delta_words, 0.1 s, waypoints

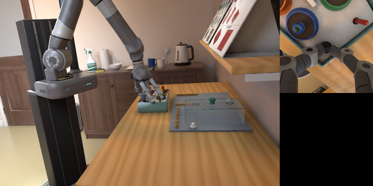R -5 343 1172, 10 99 1, 57 -5 -82, 7, tips 0 -15 175, 30 114 165, 0 15 177, -30 112 167. Base. Camera 422, -2 26 97, 100 9 0

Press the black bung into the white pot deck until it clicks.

R up 1 tipaway 0 close 7t500523489i500492505m500463479r500497502 B500500500
